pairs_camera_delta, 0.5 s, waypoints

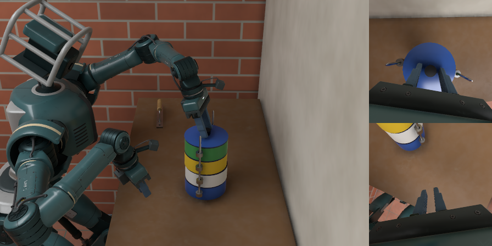R -115 192 1387, 31 70 65, 56 41 -71, 18. L 67 21 1507, 31 87 39, -29 48 -83, 43. Base. Camera 1775, 0 -87 -50

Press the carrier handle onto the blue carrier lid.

R: position x=+0 y=+0 z=+0 | L: position x=-10 y=-76 z=-10 rotation rx=+1.0 ry=+3.7 rz=+1.7 | base forward=+0 left=+0 turn_left=+0.0
